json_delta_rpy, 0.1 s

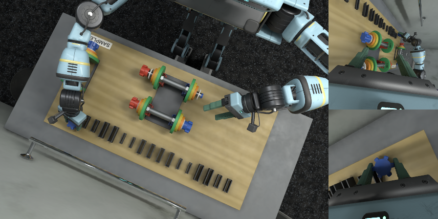R 768 -367 55, 46 -9 -88, -22 -98 -2, 53. L 507 154 247, 47 -66 -59, -4 -68 73, 78. Base. Camera 664 36 1160, -10 -5 -99, -40 92 -1

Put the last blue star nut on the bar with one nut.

{"right": {"position": {"x": -11.6, "y": 16.0, "z": 7.9}, "rotation": {"roll": 2.1, "pitch": -0.9, "yaw": 0.8}, "grip": 0.39}, "left": {"position": {"x": 0.6, "y": -7.0, "z": 1.7}, "rotation": {"roll": -2.2, "pitch": 4.4, "yaw": 2.5}}}
